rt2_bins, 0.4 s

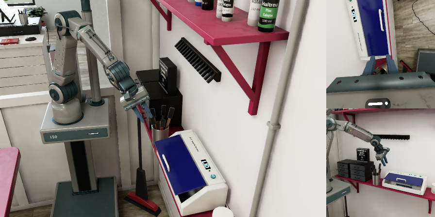R 438 380 265, 13 44 -89, 3 -90 -44, 28. Camera 1518 269 944, -85 14 -51, 16 99 1

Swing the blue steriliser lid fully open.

0 182 138 80 163 116 127 189
